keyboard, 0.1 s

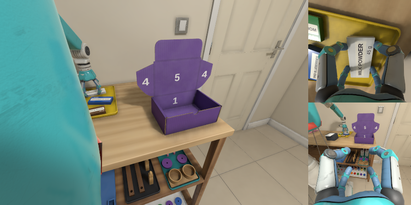R 324 134 -99, -45 15 88, 67 71 22, 60, tips 0 -37 123, 36 0 123, 0 36 123, -37 0 123. L -346 319 636, 1 100 0, -96 0 28, 77, tips 0 48 123, 42 0 123, 0 -43 123, -46 0 123. Base. Head 57 31. Camera 339, 0 52 85, 100 0 0

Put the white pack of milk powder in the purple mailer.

L> r18 s1 x15
